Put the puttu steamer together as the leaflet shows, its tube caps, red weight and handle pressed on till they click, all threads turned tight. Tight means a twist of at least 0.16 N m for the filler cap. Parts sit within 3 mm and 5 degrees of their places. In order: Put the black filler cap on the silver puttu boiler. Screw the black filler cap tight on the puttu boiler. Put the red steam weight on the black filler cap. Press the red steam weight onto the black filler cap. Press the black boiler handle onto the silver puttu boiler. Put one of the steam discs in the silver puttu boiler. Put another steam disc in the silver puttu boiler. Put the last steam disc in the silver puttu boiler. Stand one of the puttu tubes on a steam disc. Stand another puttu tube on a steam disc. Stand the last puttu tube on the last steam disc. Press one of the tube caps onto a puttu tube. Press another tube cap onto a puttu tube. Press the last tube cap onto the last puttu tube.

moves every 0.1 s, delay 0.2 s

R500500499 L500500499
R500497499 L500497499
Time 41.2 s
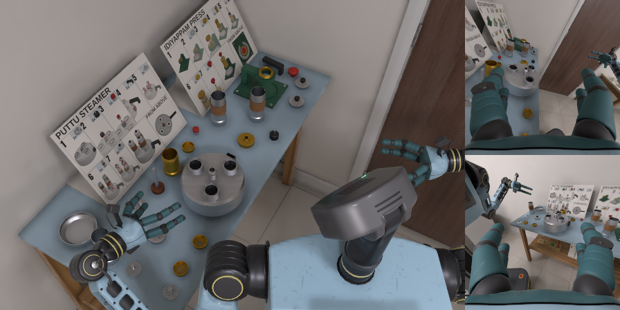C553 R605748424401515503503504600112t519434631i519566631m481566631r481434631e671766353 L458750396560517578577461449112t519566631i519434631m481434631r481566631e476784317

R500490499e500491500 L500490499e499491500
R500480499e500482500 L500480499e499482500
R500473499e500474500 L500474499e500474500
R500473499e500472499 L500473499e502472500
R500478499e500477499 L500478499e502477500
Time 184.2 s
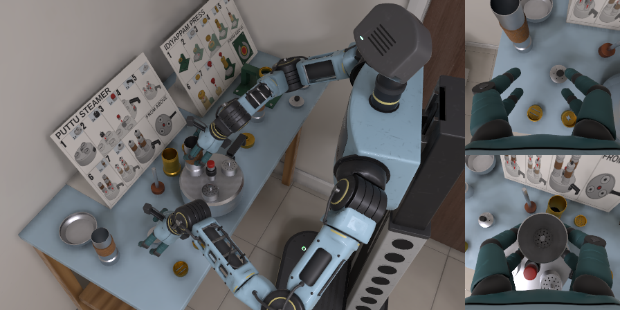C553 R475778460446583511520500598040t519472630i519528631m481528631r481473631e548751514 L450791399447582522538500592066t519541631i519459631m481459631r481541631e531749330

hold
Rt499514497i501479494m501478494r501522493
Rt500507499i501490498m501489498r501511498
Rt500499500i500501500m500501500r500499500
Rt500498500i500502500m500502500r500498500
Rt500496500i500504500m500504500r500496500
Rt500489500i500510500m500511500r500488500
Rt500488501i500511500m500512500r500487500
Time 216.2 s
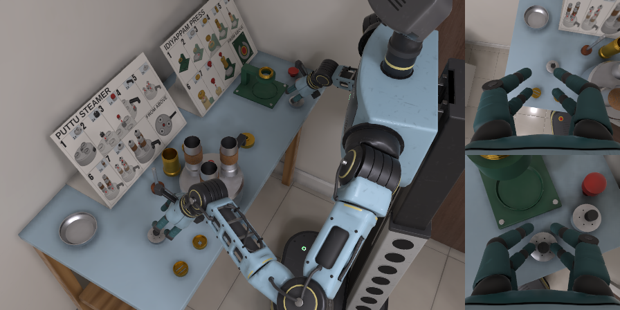C553 R561810554465584542577500563021t519481631i519518631m481519631r481481631e641746488 L461765396448583521538500592032t519524631i519476631m481476631r481524631e537720324

Rt500506500i500494500m500499500r500505500
Rt500505500i500494500r500500499
R501500500t500506500i500494500
Rt500506500i500494500
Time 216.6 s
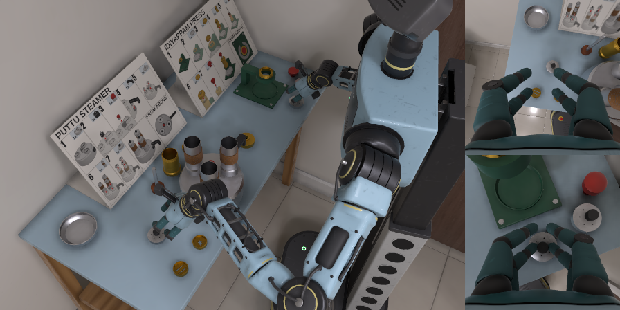C553 R561810554465584542577500563008t519488631i519512631m481517632r481484632e641746488 L461765396448583522538500592032t519524631i519476631m481476631r481524631e537720324

Rt500506500i500495500
Rt500505497i500491495m500490496r500509497
Rt500513492i500479487m500476489r500523490
Rt500508495i500486492m500484494r500516495
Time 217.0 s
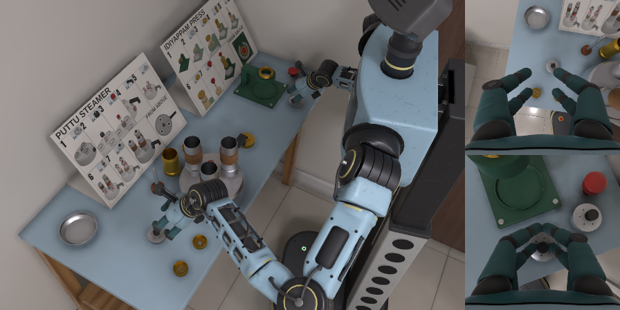C553 R561810554465584542577500563000t519494632i519507632m481517631r481483631e641746488 L461765396448583522538500592032t519524631i519476631m481476631r481524631e537720324

Rt500501499i500497498m500495499r500504499
Rt500499500i500499499m500496499
hold
hold
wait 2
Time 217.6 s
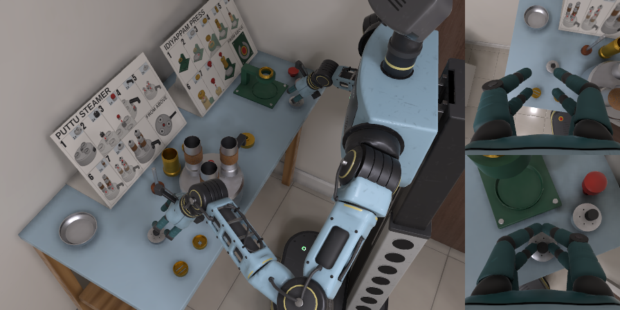C553 R561810554465584542577500563000t519493630i519506630m481516631r481484631e641746488 L461765396448583522538500592032t519524631i519476631m481476631r481524631e537720324

Rt500502499
R500499500
R499493498i500497499
R496485494500499500500
R487476484500496500500
R478469472500492500500e501499497
R469465461500489500500e499501498
R464462455500486500500e497503501
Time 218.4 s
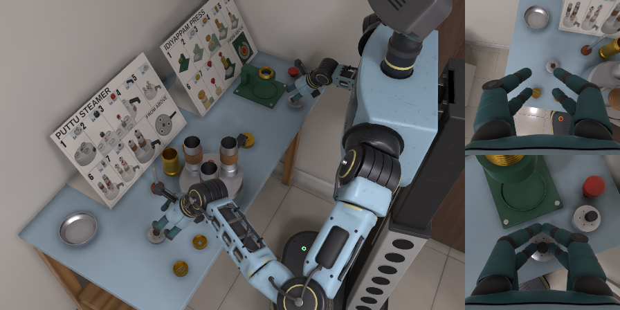C553 R559806551464584541576500565000t519493630i519506630m481516631r481484631e641746487 L461765396448583521538500592032t519524631i519476631m481476631r481524631e537720324

R461460452500484500500e493505503
R460459451500483500500e489508506
R460460450499482501500e484510509
R460460450499481501500
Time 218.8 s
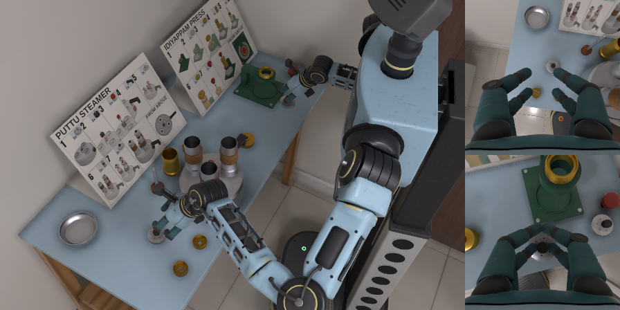C553 R548794537459584536566500575000t519493630i519506630m481516631r481484631e640747487 L461765396448583521538500592032t519524631i519476631m481476631r481524631e537720324

R459460450499480501500
R459460450500479500500
R459460450500479500500
R459461450500479500500e452518514
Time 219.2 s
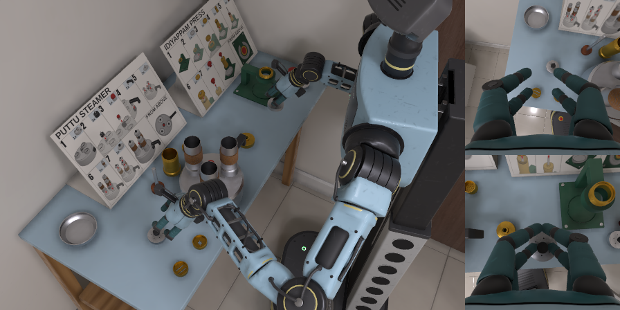C553 R535782522453584527550500587000t519493630i519506630m481516631r481484631e632751490 L461765396448583521538500592032t519524631i519476631m481476631r481524631e537720324

R459461449499479501500e446517512
R458462449499479500500e440515510
R458463449499479500500
R458463448499479500500
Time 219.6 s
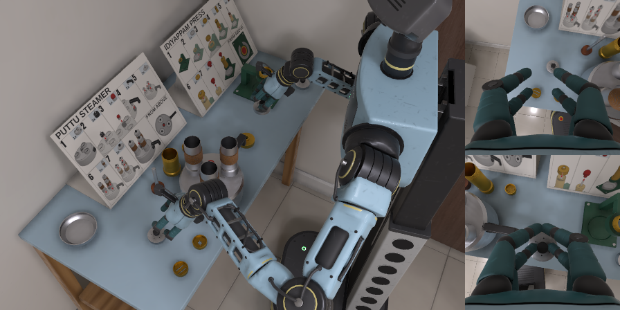C553 R521770506448584517530500595000t519493630i519506630m481516631r481484631e617757494 L461765396448583521538500592032t519524631i519476631m481476631r481524631e537720324

R457464448500479501500
R457465447500480501500
R456467447500481501500
R456469446499482500500
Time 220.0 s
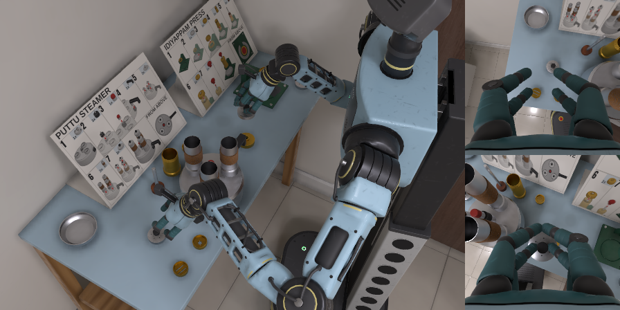C553 R508759490446584505509500600000t519493630i519506630m481516631r481484631e596758493 L461765396448583521538500592032t519524631i519476631m481476631r481524631e537720324

R456473446499483500500
R458479447499485500500e448482483
R465489456499489501500e462485487
R474499467499493501500
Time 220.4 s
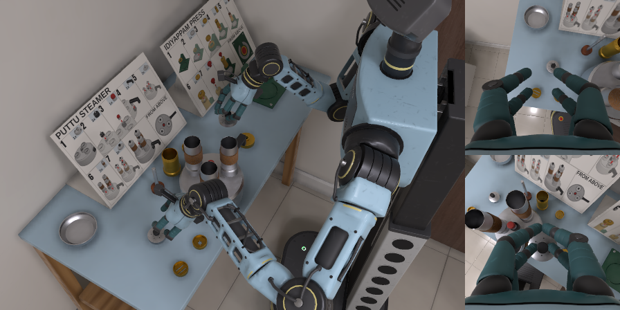C553 R493751474446584495491500600000t519493630i519506630m481516631r481484631e577754488 L461765396448583521538500592032t519524631i519476631m481476631r481524631e537720324

R484503480
R493503490
hold
hold
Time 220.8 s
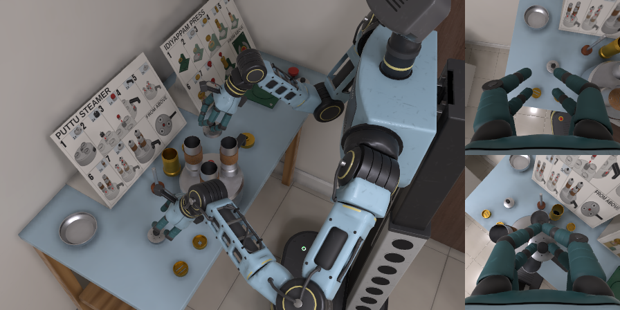C553 R485750463447584491483500599000t519493630i519506630m481516631r481484631e571752485 L461765396448583522538500592032t519524631i519476631m481476631r481524631e537720324

hold
hold
hold
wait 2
R502499502
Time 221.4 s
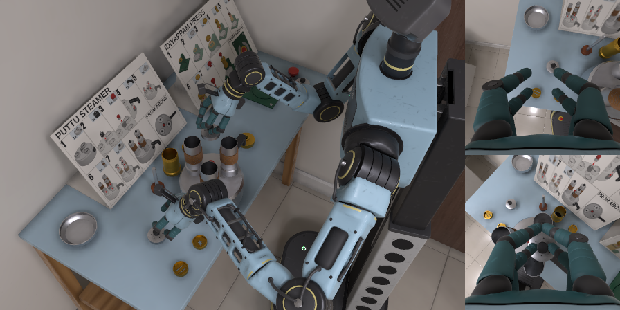C553 R484750463446584490483500598000t519493630i519506630m481516631r481484631e571752485 L461765396448583522538500592032t519524631i519476631m481476631r481524631e537720324

hold
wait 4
R492501499
R483502497e486493504
R474504495e479489508
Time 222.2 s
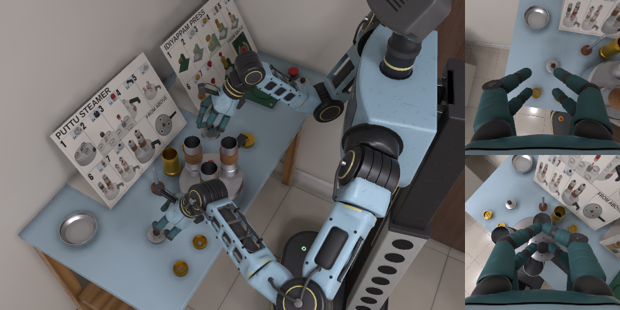C553 R485750463446584490483500598000t519493630i519506630m481516631r481484631e571752485 L461765396448583522538500592032t519524631i519476631m481476631r481524631e537720324

R469505495e477487508
R471507495
R476509496
R485510497
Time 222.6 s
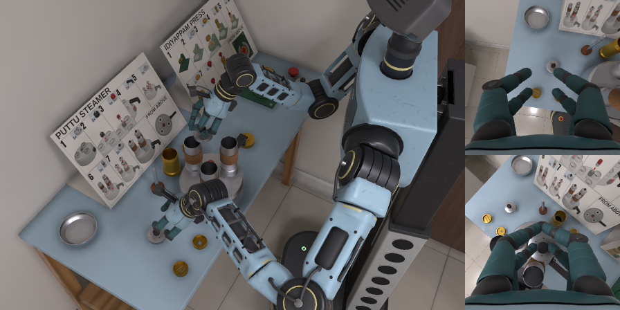C553 R476751461447584490483500598000t519493630i519506630m481516631r481484631e565748487 L461765396448583522538500592032t519524631i519476631m481476631r481524631e537720324

R492510499
R497511501
R500511501
R501511501
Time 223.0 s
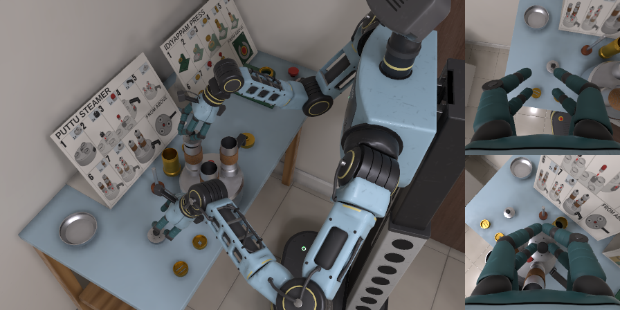C553 R471755460447584490483500598000t519493630i519506630m481516631r481484631e563747487 L461765396448583522538500592032t519524631i519476631m481476631r481524631e537720324

R501511501
hold
hold
hold
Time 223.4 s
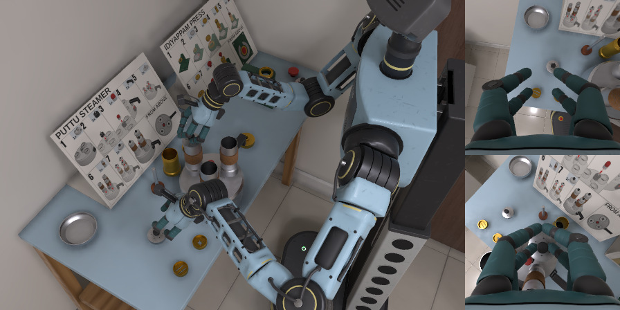C553 R471758460446584490483500598000t519493630i519506630m481516631r481484631e565748487 L461765396448583522538500592032t519524631i519476631m481476631r481524631e537720324

hold
R501501501
R501503501
R501506501
R501508501
R501510501
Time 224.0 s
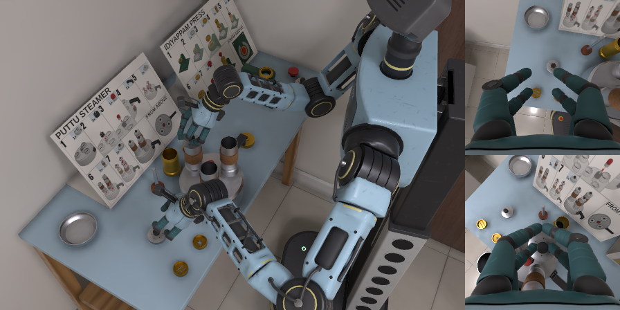C553 R471759460446584490483500598000t519493630i519506630m481516631r481484631e565748487 L461765396448583522538500592032t519524631i519476631m481476631r481524631e537720324

R501511501
R501511501
R501511501
hold
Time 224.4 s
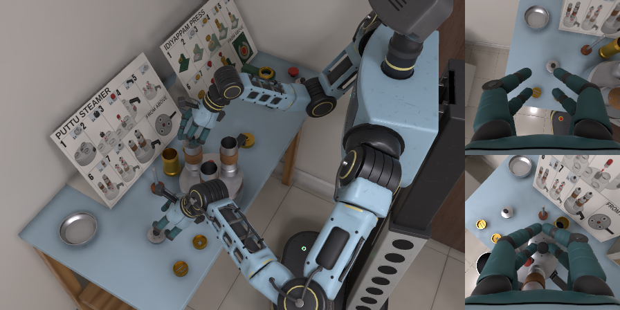C553 R471760460446583490483500598000t519493630i519506630m481516630r481484630e565748487 L461765396448583522538500592032t519524631i519476631m481476631r481524631e537720324

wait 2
R500499501
R501499501
Rt500498500i500501500m500498500r500502500
Rt500491501i500510501m500503501r500497501
R502499501t500486501i500515501m500506501r500494501
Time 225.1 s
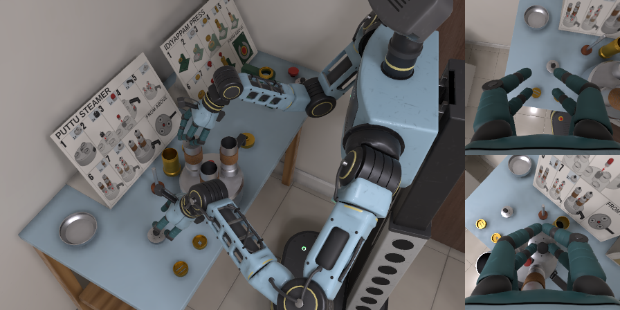C553 R471759460447584490483500598000t519493630i519506630m481516630r481484630e565748487 L461766396448583522538500592032t519524631i519476631m481476631r481524631e537720324

Ri500514500m500506500
R501499501i500509500m500506500r500494500
Rm500505500r500497500
Rm500502500r500499500
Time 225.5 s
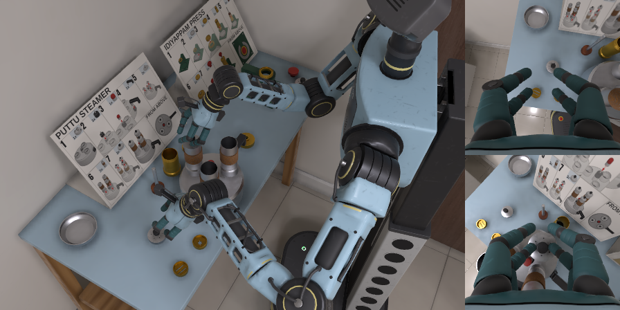C553 R471759460446584490483500598024t519479631i519519631m481520631r481479631e565748487 L461765396448583522538500592032t519524631i519476631m481476631r481524631e537720324

hold
Rm500499500
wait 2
R502491502 L495504507
R504483506 L488511515
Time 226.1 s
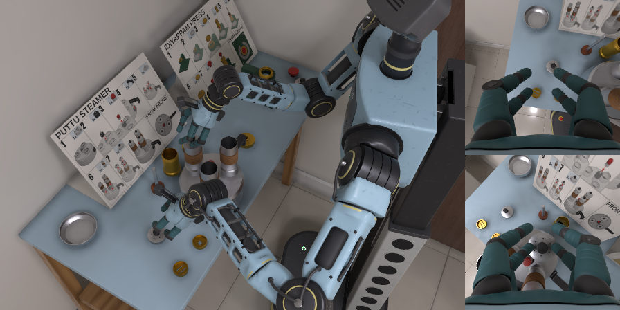C553 R471759460446584490483500598027t519478631i519522631m481522631r481477631e565748487 L461765396448583522538500592032t519524631i519476631m481476631r481524631e537720324

R509480519500501501500 L480525523
R515484534500502500500t500497500i500503500m500502500r500498500 L475538529
R521494548500504500500 L473550531500500501500
R525503556500505500500 L474557532
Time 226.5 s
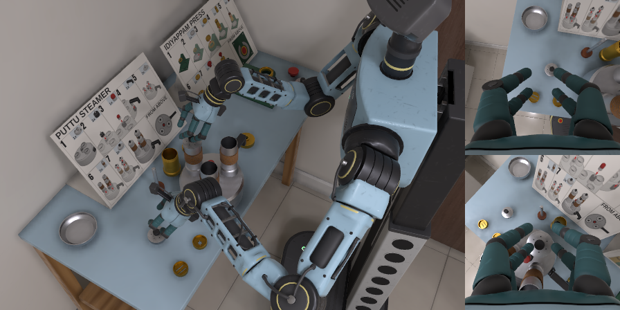C553 R473754465446583491483500599028t519478631i519522631m481522631r481477631e565748489 L455772401448583522538500592032t519524631i519476631m481476631r481524631e533727331

R527512560500505501500 L476561530500499502500
R527518560501506501500e535513528 L479560527e490523543
R526524559501506501500 L484552521
R526528557501506500500 L489540515
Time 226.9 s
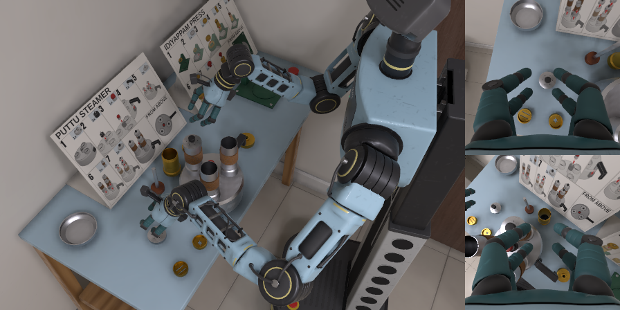C553 R480757482445583493488501599033t519475631i519524631m481524631r481476631e574753496 L447790410448583522537499593032t519524631i519476631m481476631r481524631e530737345

R525533555500506500500 L495526509
R524536553500506500500
R522539548501505500500
R519540541501505500500
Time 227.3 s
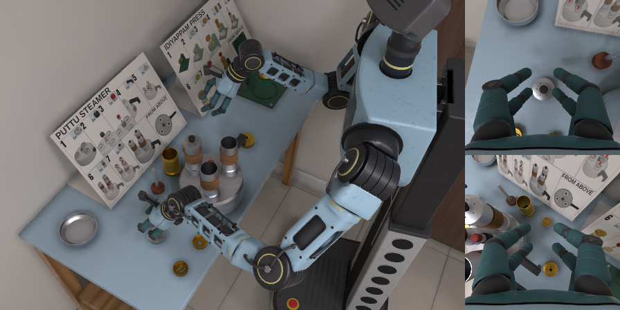C553 R488766499444583496495501600033t519475631i519525631m481524631r481476631e587756502 L444800414447582521537500593032t519524631i519476631m481476631r481524631e529739352

R515536531
R511530522
R507519513
hold
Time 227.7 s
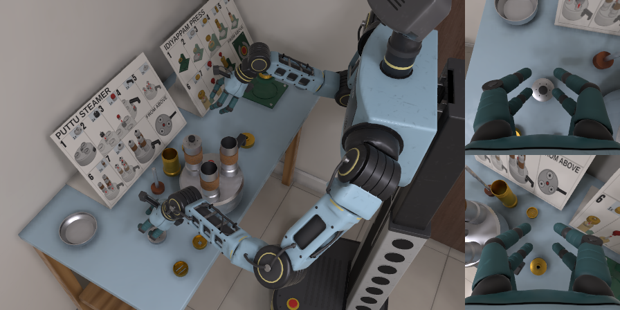C553 R493778510444583499499500600033t519475631i519525631m481524631r481476631e596757505 L444800414447582521537500593032t519524631i519476631m481476631r481524631e529740352

hold
hold
R501500500
hold
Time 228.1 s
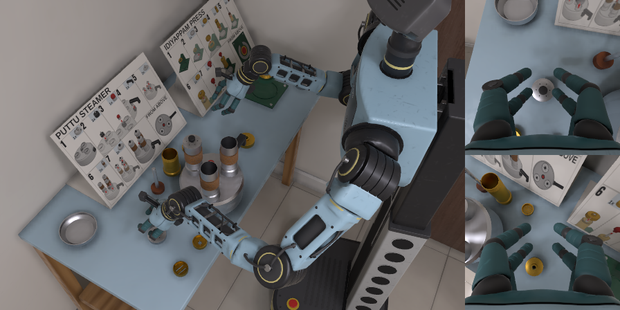C553 R493780512444583500499500600033t519475631i519525631m481524631r481476631e597757505 L444800414447582521537500593032t519524631i519476631m481476631r481524631e529740352

hold
R501500500500500501500
L500503500
L500511500
R501499500 L500517500
L501521500
L501520500t500495500i500505500m500505500r500496500
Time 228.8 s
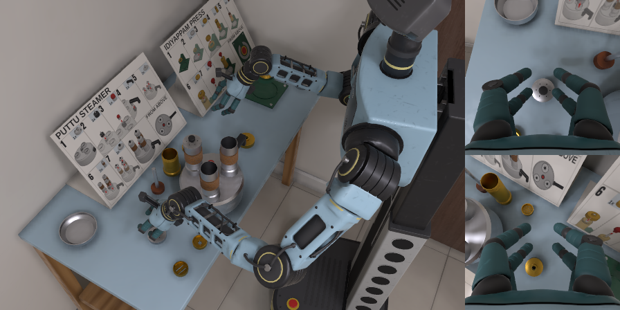C553 R493780512443582500499500600033t519475631i519525631m481524631r481476631e598757505 L443802414447582521537500593032t519524631i519476631m481476631r481524631e529740353

L501518501
L501514500t500494500m500505500r500496500
Lt500494500i500505500m500505500r500496500
Lt500495500i500505500m500505500r500496500
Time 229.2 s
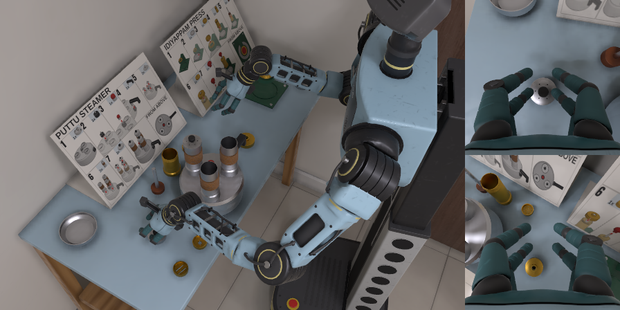C553 R493780512443582500499500600033t519475631i519525631m481524631r481476631e598757505 L443809415447582521537500593024t519520631i519480631m481479631r481521631e529742356

Lt500494500m500505500r500496500
Lt500494500i500505500m500505500r500496500
Lt500494500i500505500m500505500r500501500
Lt500494500m500500499r500501500
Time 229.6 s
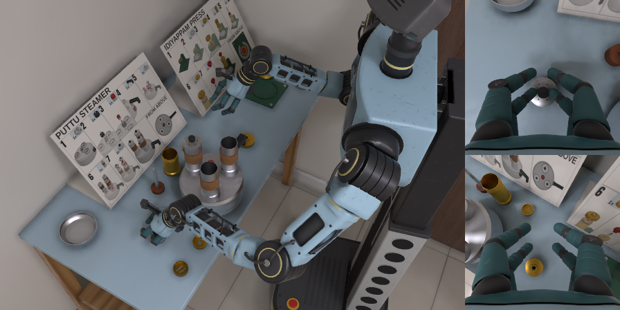C553 R493780512443582500499500600033t519475631i519525631m481524631r481476631e598757505 L443810415447582521537500593013t519513631i519484631m481484631r481518631e529742356

Lt500494500i500505500m500500499
Li500505500
hold
Li500505500
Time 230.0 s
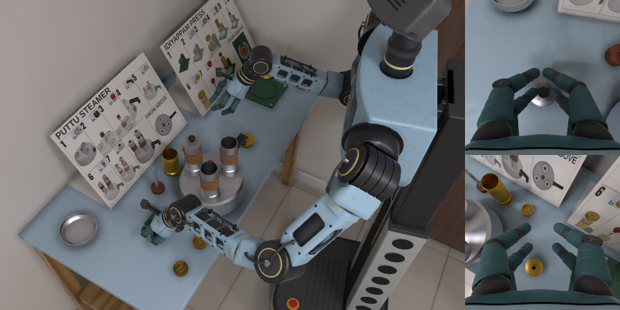C553 R493780512443582500499500600033t519475631i519525631m481524631r481476631e598757505 L443810414447582521537500593000t519506631i519490631m481485631r481519631e529742356

Lt500497498i500504498m500503499r500496499
Lt500489494i500515492m500515494r500484494
Lt500494497i500507496m500507497r500492497
Lt500497499i500504498m500504499r500496499
L501498500i500503498
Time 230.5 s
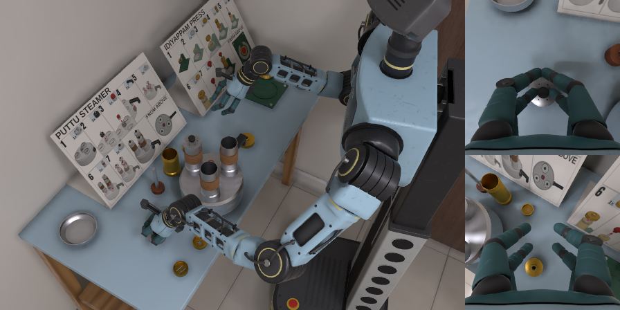C553 R493780512443582500499500600033t519475631i519525631m481524631r481476631e598757505 L443810415447582521537500593000t519504631i519493631m481486630r481517631e529742356

L502492500500501500500
L503483500
L506468501500502500500
L509455502500503500500t500498499e498489479
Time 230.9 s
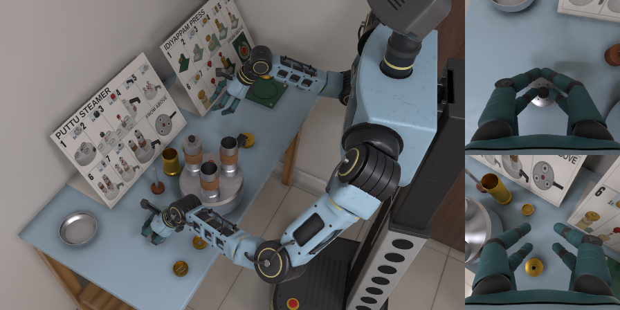C553 R493780512443582500499500600033t519475631i519525631m481524631r481476631e598757505 L443809415447582521537500593000t519504631i519491631m481485631r481517631e529742355

L514443504500505501500i500504499e498485474
L519437506500507500500
L524434507500508500500
L528434508500509500500
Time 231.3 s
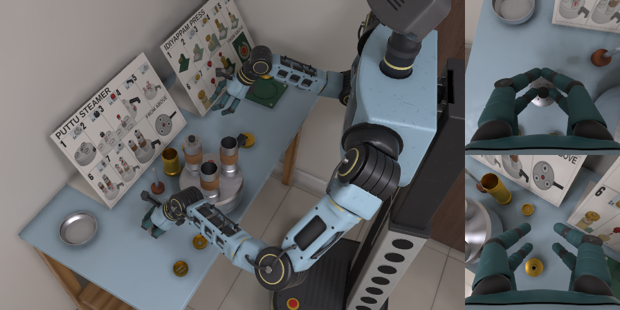C553 R493780512443582500499500600033t519475631i519525631m481524631r481476631e598757505 L446796415447582523541500591000t519504631i519491631m481485631r481517631e529738348

L533435510500509500500
L536436511500509500500e497482481
L539439512500509499500
L542441512500510499500
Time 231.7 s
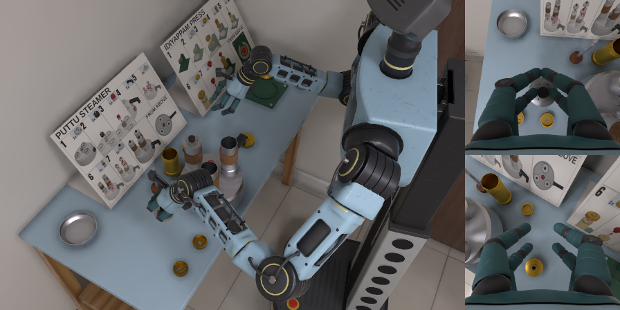C553 R493780512443582500499500600033t519475631i519525631m481524631r481476631e598757505 L455776418449581528548500587000t519504631i519491631m481485631r481517631e529733341

L545444514500510499500i500503498
L549448515500510499500
L553453516500509499500
L557459517500508500500
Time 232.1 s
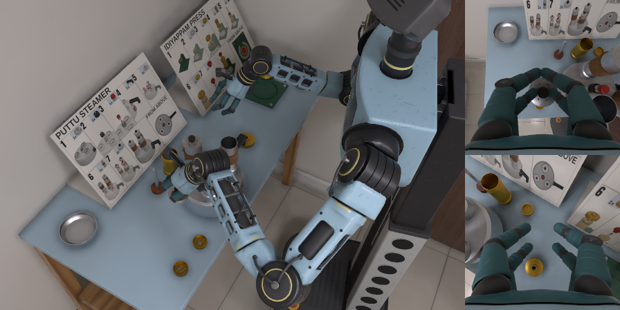C553 R493780512443582500499500600033t519475631i519525631m481524631r481476631e598757505 L468758422452581533557500582000t519504631i519491631m481485631r481517631e528728337

L559473517499507500500
L558488517500507500500e500503505
L547504514e503506503
L533514510500504499500e506506500
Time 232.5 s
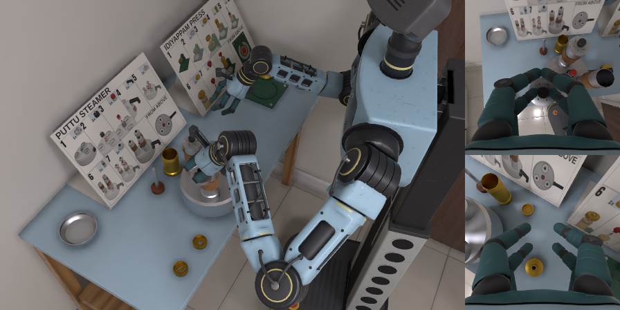C553 R493780512443582500499500600033t519475631i519525631m481524631r481476631e598757505 L485746427455581537563501577000t519504631i519491630m481485631r481517631e527728337

L519515505
hold
L504504501
hold
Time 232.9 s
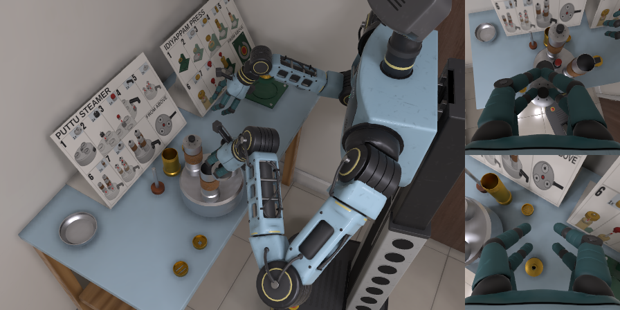C553 R493780512443582500499500600033t519475631i519525631m481524631r481476631e598757505 L495749430457582538567500575000t519504631i519491630m481485631r481517631e529730337

hold
hold
hold
L494501505
L487502512
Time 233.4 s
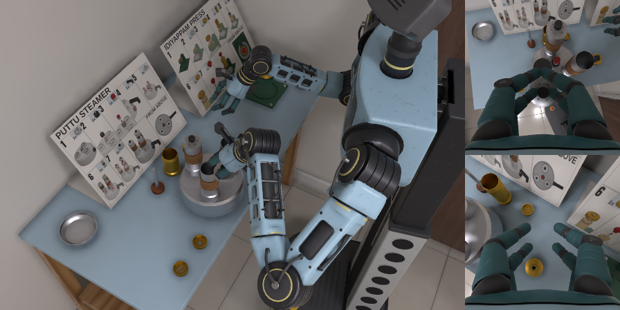C553 R493780512443582500499500600033t519475631i519525631m481524631r481476631e598757505 L495750430457582538567500574000t519504631i519491630m481485631r481517631e529730337

L480503518
L476504522
L477506520
L481509517
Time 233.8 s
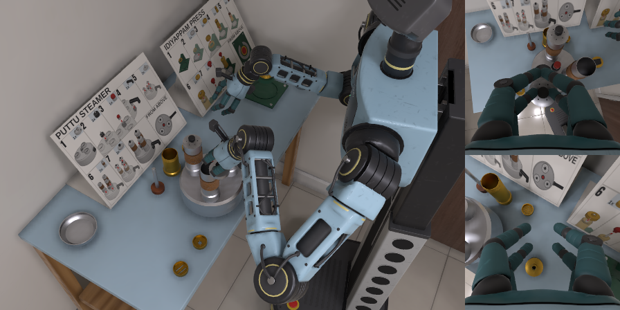C553 R493780512443582500499500600033t519475631i519525631m481524631r481476631e598757505 L490751434457582538567500574000t519504631i519491630m481485631r481517631e527732343

L488511511
L494511506
L498511503
L500511501
